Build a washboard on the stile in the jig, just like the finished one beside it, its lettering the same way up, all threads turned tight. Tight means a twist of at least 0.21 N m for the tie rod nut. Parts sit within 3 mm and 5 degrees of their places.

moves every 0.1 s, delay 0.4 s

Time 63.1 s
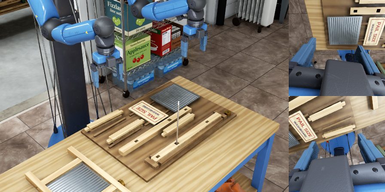C534 R463693565500600500416500446094e405658614 L553692623500600500416500446094e495658672

hold
B502504505
B508514517
B514528532
B520540545
B523548554
B524550557
B522547553
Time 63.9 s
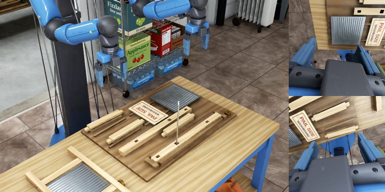C534 R470692567501600500418501443094e409658614 L558691628501600500418501443094e498658674

B518539545
B512526532
L491494498 B506512516
hold
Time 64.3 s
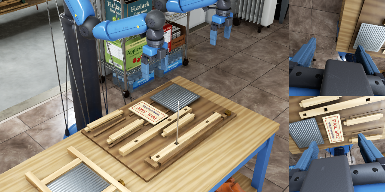C534 R516693583499600500429500430094e442658618 L592693658499600500429500430094e521658692

hold
hold
hold
hold
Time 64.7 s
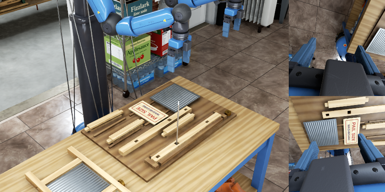C534 R534693595499600499435499424094e464658624 L604692676499600499435499424094e534658706

R503499503
hold
hold
hold
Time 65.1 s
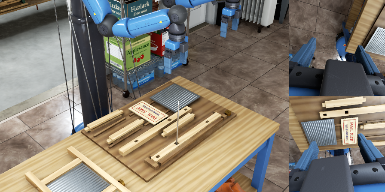C534 R532693593500600500434500425094e462658624 L602692673500600500434500425094e533658705

hold
R500502500 L500502500
R501509501e500509500 L501509501e500509500
R501517501e500518500 L501517501e500518500
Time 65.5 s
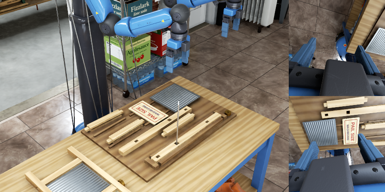C534 R533693594500600500434500425094e463658624 L603692675500600500434500424094e534658705

R500522501e500522500 L500523501e500522500
R500525500e499521501 L500526500e499521501
R499523499e499520500 L499522499e499520500
R499519499e500520500 L499518500e500520500
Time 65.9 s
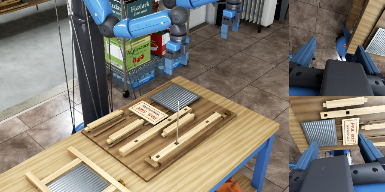C534 R533696594500600500434500425094e463660624 L603695674500600500434500425094e533660705

R500519500e500520500 L500519500e500520500
R500520501e500520500 L500520501e500520500
R500515501e501519500 L500516500e501519500
R500508500e502514499 L500508500e502514499
